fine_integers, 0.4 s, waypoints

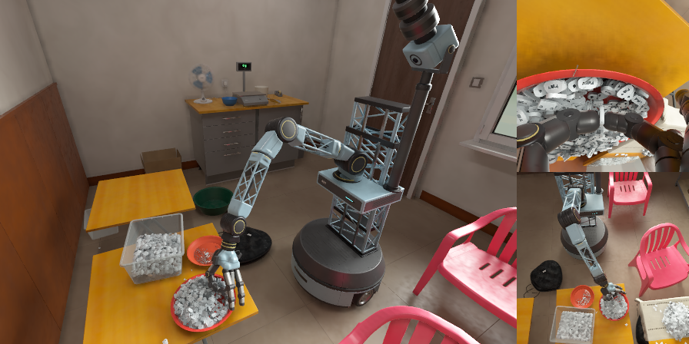R 924 232 40, 39 35 -85, -45 88 15, 1, tips 0 -15 157, 30 101 173, 0 9 159, -30 101 173. Camera 1100 892 923, -41 -79 -45, -89 45 3
92397,23204,3976,-5633,25780,3624,105,0,-1512,15732,3034,10125,17299,0,924,15939,-3034,10127,17297

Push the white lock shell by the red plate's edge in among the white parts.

92392,23210,3975,-5637,25779,3625,0,0,-1344,15602,3034,10177,17294,0,570,15753,-3034,10182,17290
